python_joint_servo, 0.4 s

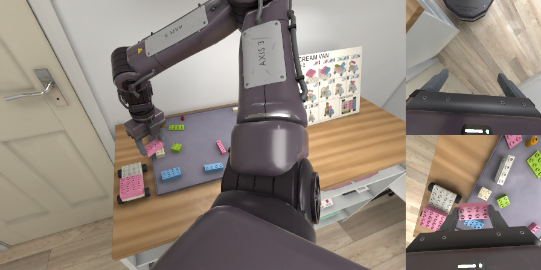R joints -26 131 11 110 -56 27 -35, 438 -380 93, 0 0 -100, -22 -98 0, 62. L joints 121 21 -115 93 -76 28 159, 504 90 140, 0 0 -100, 0 100 0, 110. Torso joints 629. Base. Head -63 43. Camera 93 -75 545, 33 -65 -69, -89 -45 0
right.servo_j([-0.451, 2.294, 0.185, 1.927, -0.986, 0.467, -0.612])
right.gripper.move(0.062)
left.servo_j([2.108, 0.372, -2.005, 1.622, -1.324, 0.483, 2.771])
left.gripper.move(0.110)
torso.move(0.629)
base.move(0.000, 0.000, 0.000)
head.move(-1.098, 0.752)

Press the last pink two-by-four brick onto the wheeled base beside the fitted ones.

right.servo_j([-0.563, 2.333, 0.352, 1.950, -0.997, 0.447, -0.185])
right.gripper.move(0.053)
